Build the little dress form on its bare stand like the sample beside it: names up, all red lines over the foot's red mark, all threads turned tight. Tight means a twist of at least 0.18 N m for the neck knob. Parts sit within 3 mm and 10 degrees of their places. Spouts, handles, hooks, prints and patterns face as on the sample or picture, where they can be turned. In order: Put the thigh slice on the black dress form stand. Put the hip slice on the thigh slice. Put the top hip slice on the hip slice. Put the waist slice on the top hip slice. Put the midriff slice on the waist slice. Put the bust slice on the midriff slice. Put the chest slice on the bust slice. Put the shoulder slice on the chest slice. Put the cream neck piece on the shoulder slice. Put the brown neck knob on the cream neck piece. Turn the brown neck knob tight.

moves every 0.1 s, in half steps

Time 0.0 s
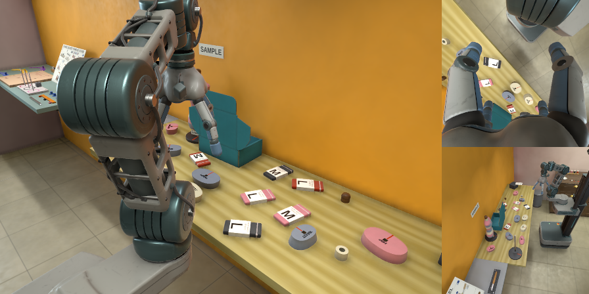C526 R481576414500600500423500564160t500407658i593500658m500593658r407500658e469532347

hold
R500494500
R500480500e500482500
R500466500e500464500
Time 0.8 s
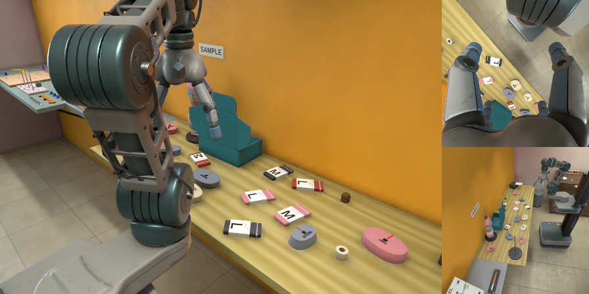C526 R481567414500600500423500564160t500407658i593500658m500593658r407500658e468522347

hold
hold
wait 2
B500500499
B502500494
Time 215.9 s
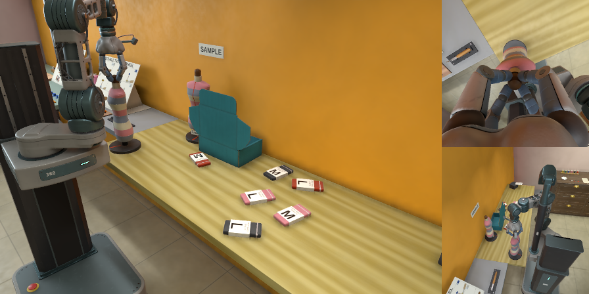C526 R392580575500600500454500411023t500479656i520500657m500521657r478500657e389518503

R500502500500524500500t500519490i472500483m500469481
R500504500500550500500i471500482m500469480r531500481
R500504500500580500500m500468480
R500504500500598500500t500522488i467500478m500465476r535500477
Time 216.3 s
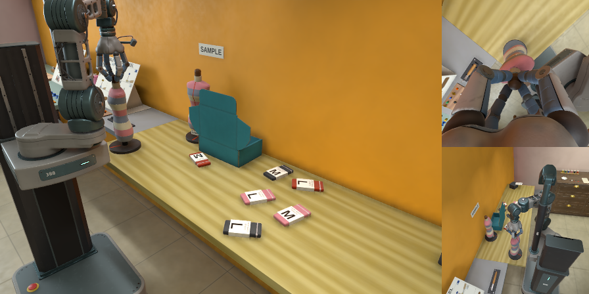C526 R392580575500600500426500433023t500479656i520500657m500520657r478500657e389518503

R500504500500606500500t500524486i464500475m500462473r538500474
R500504500500606500500
R500502500500606500500
R500502500500606500500
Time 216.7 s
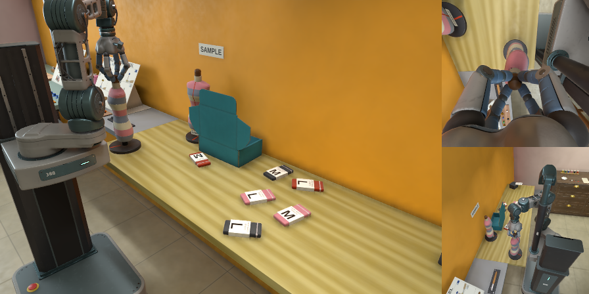C526 R392580575500600500401500515022t500479656i520500656m500520657r478500657e389518503

R501502502500606500500
R503502500500608500500
R502502499500608500500
R502502499498606501500m499461472
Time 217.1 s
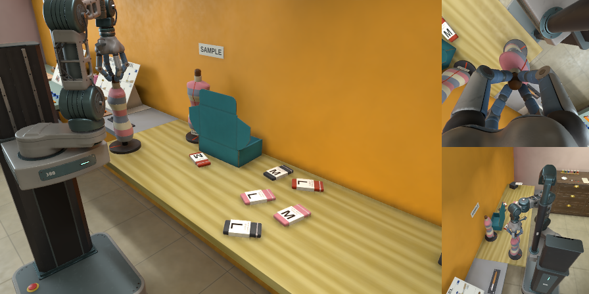C526 R392580575500600501441500581022t500479656i520500656m500520657r478500657e389518503

R502502499498606501500
R502502499500606500500
R502502499500606500500
R502502499498606501500
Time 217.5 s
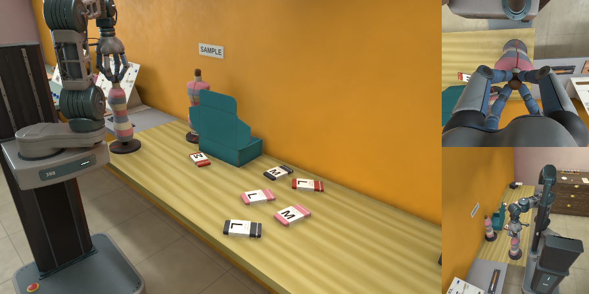C526 R392580575500600501506499600022t500479656i520500656m500520657r479500657e389518503

R502502499498608501500
R503502498500608500500
R502502496500606500500
R500502497498606501500
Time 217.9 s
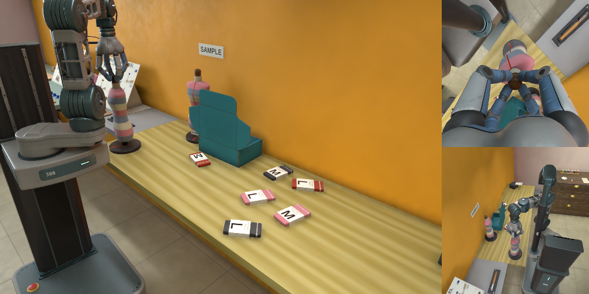C526 R392580575500600501575499566022t500479656i520500657m500520657r479500657e389518503

R500502497498606501500
R500502497500606500500
R500502497500606500500
R500502497500606500500
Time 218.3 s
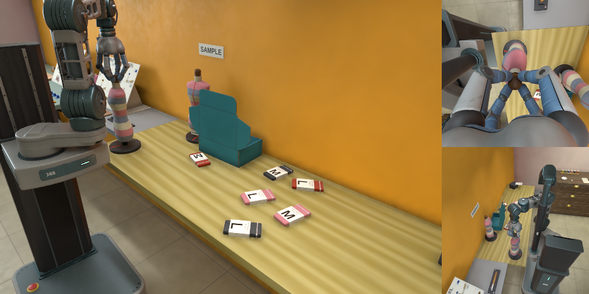C526 R392580575500600500598500483022t500479656i520500656m500520657r479500657e389518503

R500502497500604500500
R500502497500604500500
R500502497500606500500
R499502498500598500500
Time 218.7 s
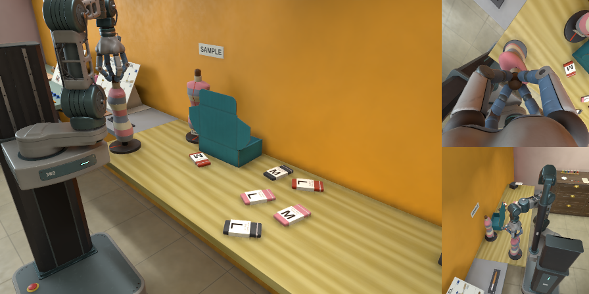C526 R392581575500600500558500418022t500479656i520500656m500520657r479500657e388518503

R499502498500582500500
R499502498501560502500t500512494i480500489m499478488r521500489
R499502498500536500500t500499500i501500500m500499500r501500500
R499502498500518500500t500498500i502500500m500502500r498500500
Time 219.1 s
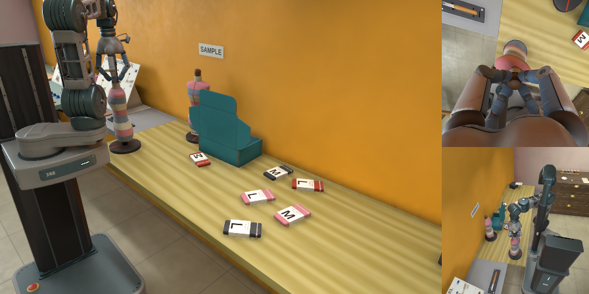C526 R392580575500600500522500403025t500477656i522500657m500521658r477500657e388518503

Rt500496500i504500500m500504500r496500500
Rt500492500i508500500m500510499r492500500
Rt500490501i510500500m500510500r491500500
R500498500500500500500t500495501i507500500m500507500r494500500
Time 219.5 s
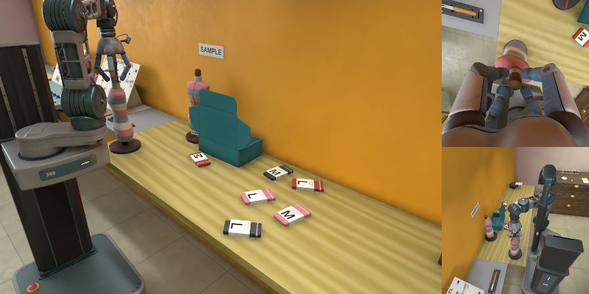C526 R392581575500600500521500402043t500469657i530500657m500530657r470500657e388518503

hold
R500498500500492500500
R500498500500476500500
R500496500500450500500
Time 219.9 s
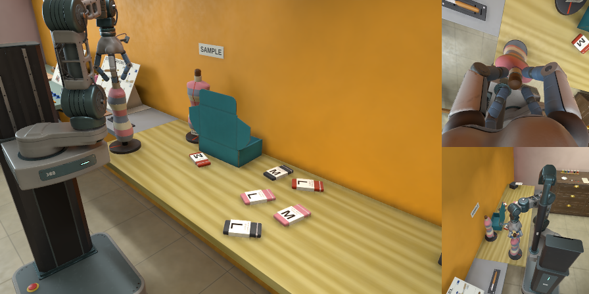C526 R392580575500600500533500406044t500469657i531500657m500532657r468500657e388518503

R499498498500420500500
R499500498500402500500
R500500500500396500500
R500500500500396500500
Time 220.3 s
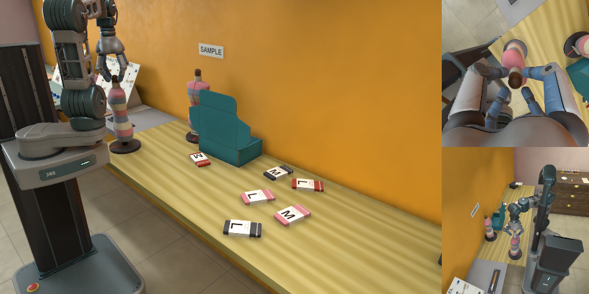C526 R392580575500600500582500443044t500469657i531500657m500532657r468500657e388518503

R500500500500396500500
R500500500500396500500
R500500500500396500500
R500500500500396500500
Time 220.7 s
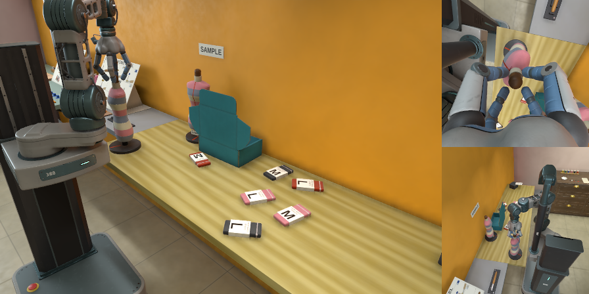C526 R392580575500600500596500527044t500469657i531500657m500532657r468500657e389518503

R500500500500396500500
R500500500500396500500
R500500500500396500500
R500498500500396500500
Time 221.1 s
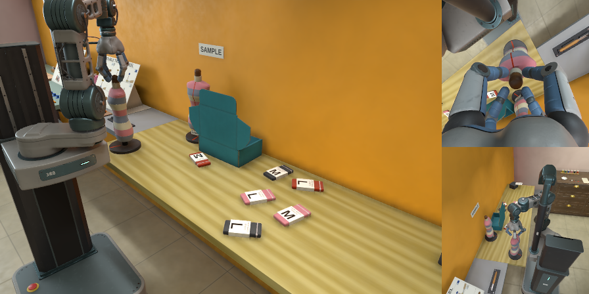C526 R392580575500600500557500582044t500469657i531500657m500532657r468500657e389518503

R500500500500396500500
R500500500500396500500
R498500501500396500500
R497500500500396500500
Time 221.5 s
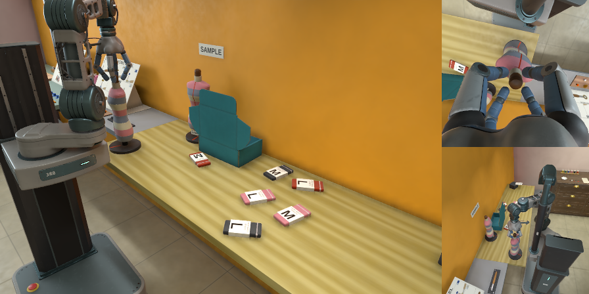C526 R392580575500600500483500598044t500469657i531500657m500532657r468500657e389518503

R499500498502396499500
R500498500502396499500
R500498500500396500500
R500500500499396498500
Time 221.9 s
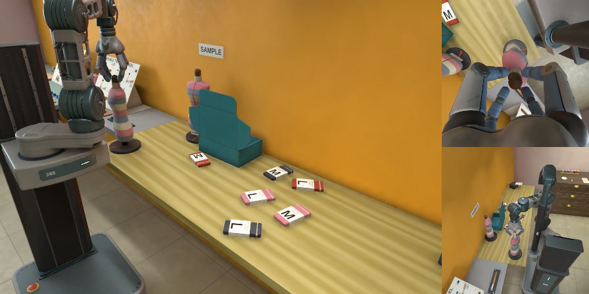C526 R392580575500600500413500549044t500469657i531500657m500532657r468500657e389518503

R500500500500396500500
R499500498500394500500
R500500500500396500500
R500500500500396500500
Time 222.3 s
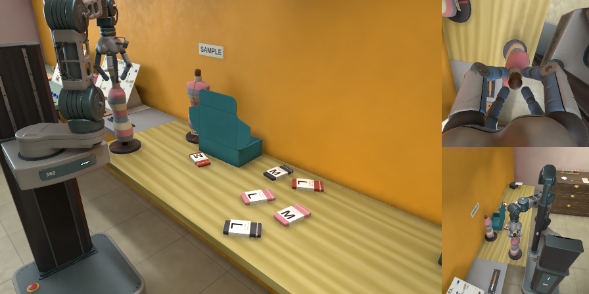C526 R392580575500600500401500483044t500469657i531500657m500532657r468500657e389518503

R500500500502396499500
R499500498502404499500
R499500498500420500500
R500500500500440500500t500511500i489500500m500488500r511500500
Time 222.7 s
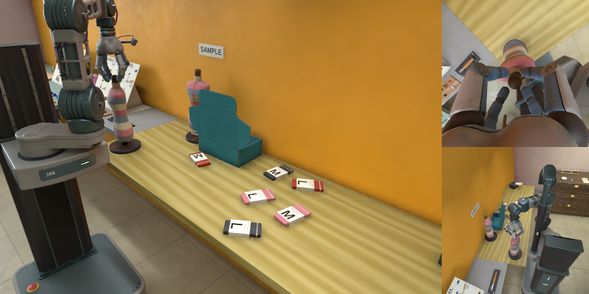C526 R392580575500600500440500420043t500469657i531500657m500531657r468500657e389518503

R501500502500462500500
R500500500500482500500t500511500i489500500m500488500r511500500
R500500500500494500500t500503499i495500498m500495498r505500498
Rt500511494i485500492m500483491r516500491
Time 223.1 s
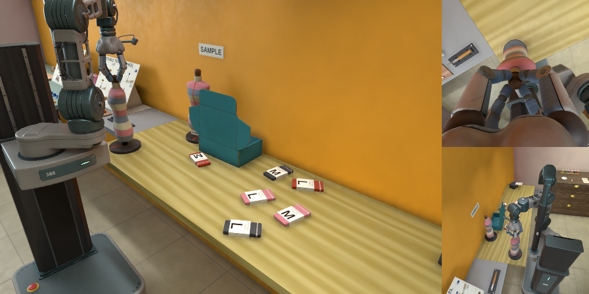C526 R392580575500600500451500413026t500478658i522500657m500522658r477500658e389518503

Rt500519488i473500483m500471481r529500482
Rt500523486i468500479m500466477r534500478
R499498498500510500500t500523486i467500478m500465476r535500477
R499500498500524500500r534500477
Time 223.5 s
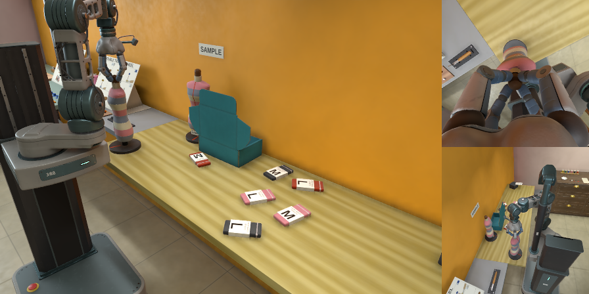C526 R392581575500600500449500414022t500479656i520500656m500521657r479500656e389518503

R499502498500550500500
R499502498500580500500
R500502500500596500500t500523486i467500477m500465475r535500476
R500502500500602500500
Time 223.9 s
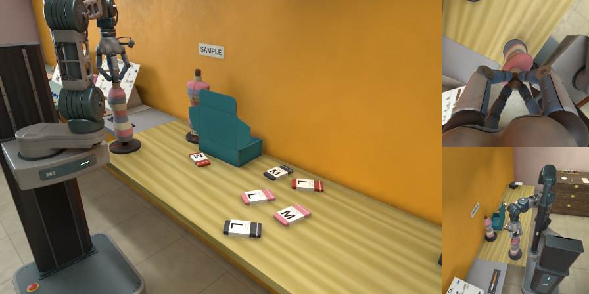C526 R392581575500600500408500460022t500480656i520500656m500521656r479500656e389518503

R500502500500604500500
R500502500500604500500
R500502500500604500500
R500502500500604500500
